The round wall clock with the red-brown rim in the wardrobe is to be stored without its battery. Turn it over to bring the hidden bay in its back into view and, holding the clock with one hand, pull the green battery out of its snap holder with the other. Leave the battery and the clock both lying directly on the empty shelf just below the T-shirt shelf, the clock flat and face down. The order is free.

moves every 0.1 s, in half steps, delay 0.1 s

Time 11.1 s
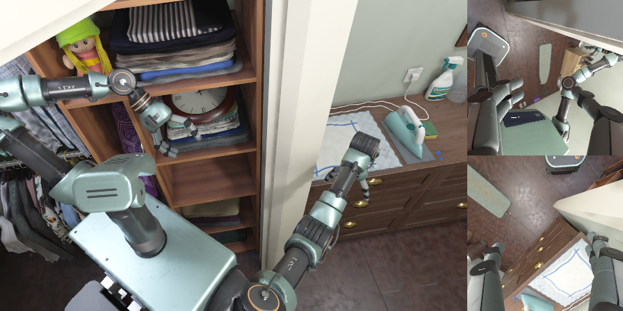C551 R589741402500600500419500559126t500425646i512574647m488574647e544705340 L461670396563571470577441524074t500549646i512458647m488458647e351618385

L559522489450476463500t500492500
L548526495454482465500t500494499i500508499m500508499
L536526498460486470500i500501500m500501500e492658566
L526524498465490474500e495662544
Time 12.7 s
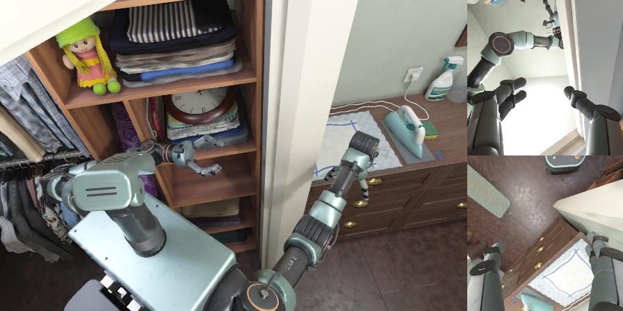C551 R589741402500600500419500559126t500425646i512574647m488574647e544705340 L480687401596476484510475596059t500539645i512462647m488462647e351716380

L490524539439472478500
L485522543441474480500
L483522547441474480500
L479520551439474478500
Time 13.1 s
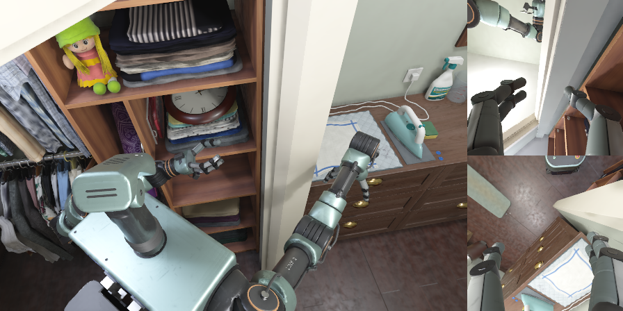C551 R589741402500600500419500559126t500425646i512574647m488574647e544705340 L477692411591461517490519598059t500539645i512462647m488462647e359730356

L477522555439474476500
L475522553441476476500
L471522552441476474500
L467522552442476472500
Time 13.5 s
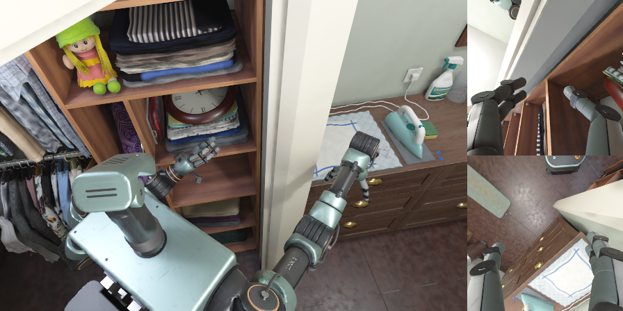C551 R589741402500600500419500559126t500425646i512574647m488574647e544705340 L472697423578462550481561577059t500539645i512462647m488462647e370736340

L467526552444476471500
L465528552444476467500
L463528550446474467500
L465526544450474467500
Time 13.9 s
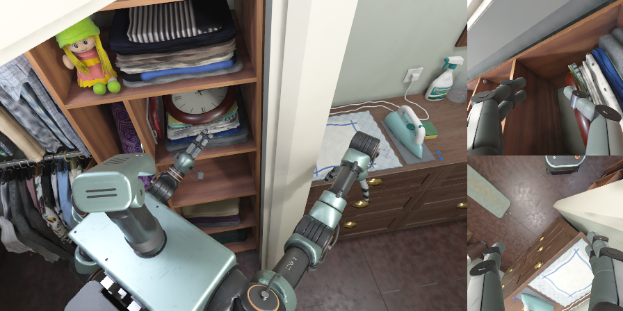C551 R589741402500600500419500559126t500425646i512574647m488574647e544705340 L465703435559473576488590542059t500539645i512462647m488462647e382739331

L468524540454476469500
L474520529465482476500
L483514517477488485500
L490506507488492491500
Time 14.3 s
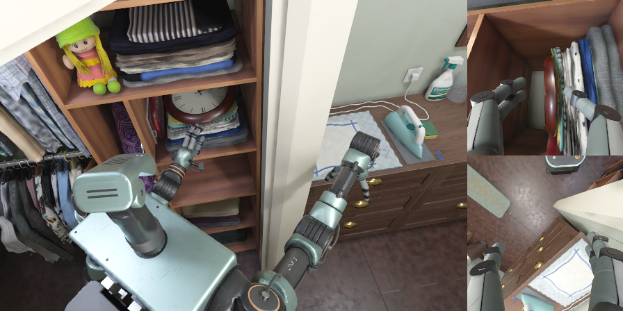C551 R589741402500600500419500559126t500425646i512574647m488574647e544705340 L459709443543487590502599513059t500539645i512462647m488462647e391741329

hold
L498498498500500500500
hold
hold
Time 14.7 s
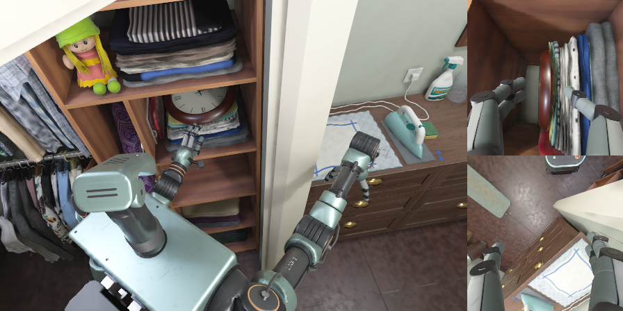C551 R589741402500600500419500559126t500425646i512574647m488574647e544705340 L459709444541489591505599510059t500539645i512462647m488462647e392741329

hold
hold
L496496498
L496496496
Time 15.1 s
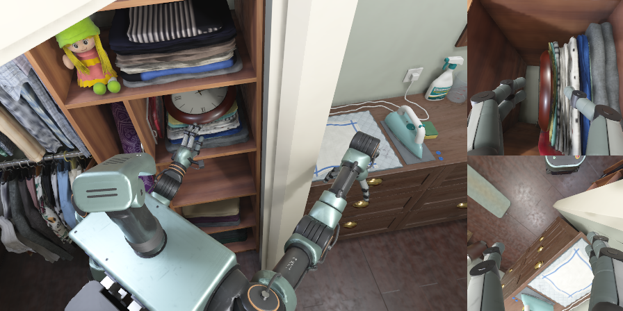C551 R589741402500600500419500559126t500425646i512574647m488574647e544705340 L459709444541489591504599510059t500539645i512462647m488462647e392741329

hold
hold
Lt500497501i500495500m500495500
Lt500479501i500488500m500488500
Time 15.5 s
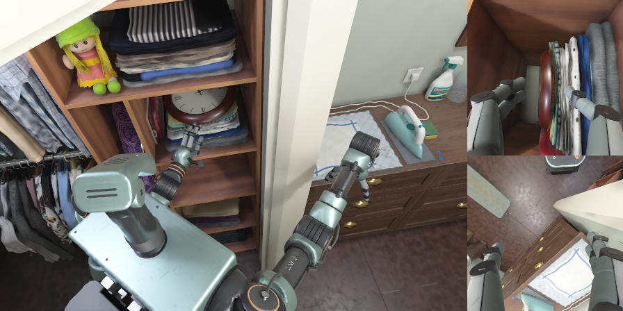C551 R589741402500600500419500559126t500425646i512574647m488574647e544705340 L458709444541489591504599510059t500539645i512462647m488462647e391741329

Li500489500m500489500
hold
Lt500493499
hold
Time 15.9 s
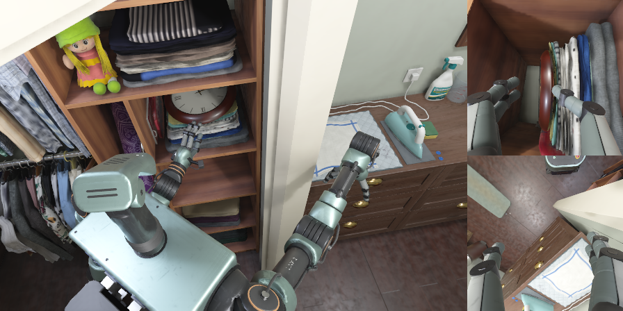C551 R589741402500600500419500559126t500425646i512574647m488574647e544705340 L458709444541489591504599510050t500519646i512452647m488452647e391741329

hold
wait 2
L501506516
L504514532
L505512542
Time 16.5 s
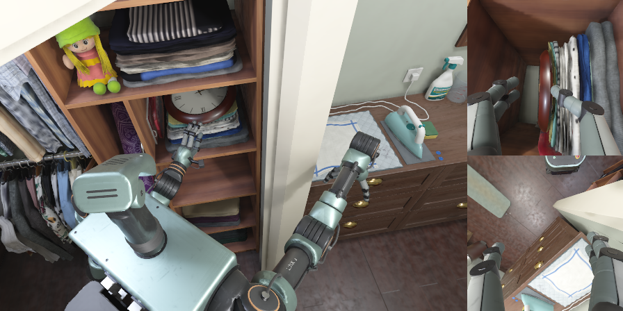C551 R589741402500600500419500559126t500425646i512574647m488574647e544705340 L459710447541489591504599510049t500518645i512451647m488451647e389742334

L508504541
L510500535
L512498531
L511492525500498500500
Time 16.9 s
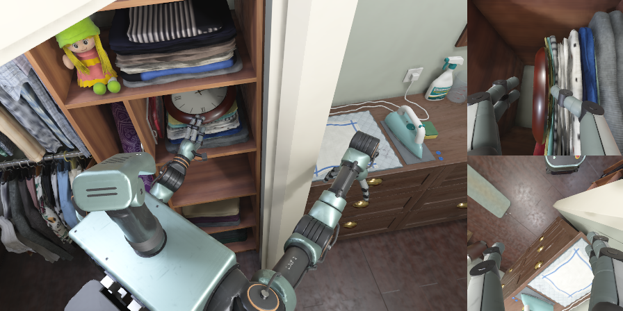C551 R589741402500600500419500559126t500425646i512574647m488574647e544705340 L461711454541489591504599510049t500518645i512451647m488451647e388743342

L507484518
L501480512500498500500
L499476514500496500500
L497472516500494498500t500497500
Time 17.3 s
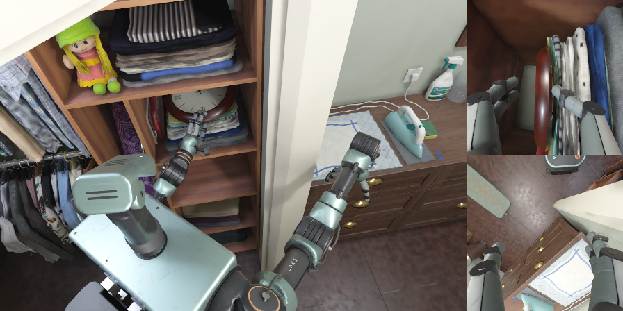C551 R589741401500600500419500559126t500425646i512574647m488574647e544705340 L462709458539490591504599509052t500520646i512451647m488451647e390744348

L497468518500492498500t500492499
R498498498 L497468518502488498500t500489498
L495466520502486496500t500487497
L495466524500482496500t500489496
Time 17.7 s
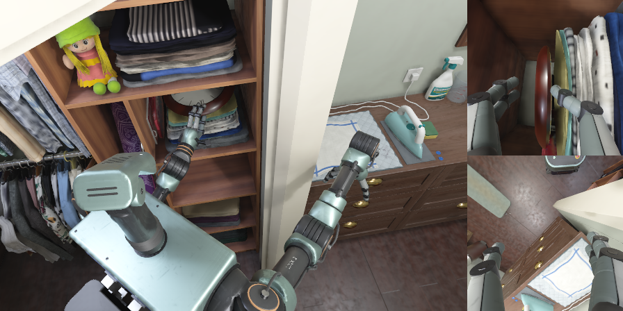C551 R589741402500600500419500559126t500425646i512574647m488574647e544705340 L462704462533490594505599509048t500516646i512451647m488451647e396745351

L494466528500482496500t500493497
L492472534500482496500t500501498
R498498500 L486476537500484496500t500508500
L482480539500484496500t500514502
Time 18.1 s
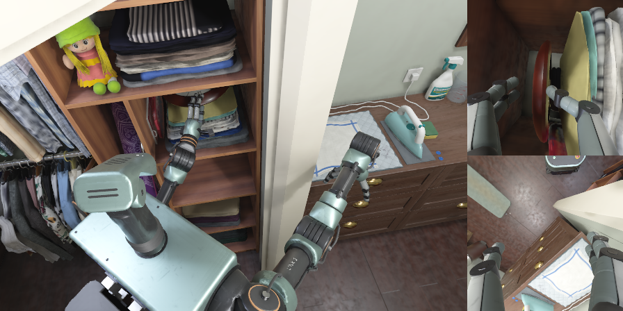C551 R589741402500600500419500559126t500425646i512574647m488574647e544705340 L460697470519489598507599510046t500514644i512451647m488451647e407746359

L480480537500484496500t500516503
L482482537500486496500
L482482537500488498500t500501502
L482486535502490498500t500488501
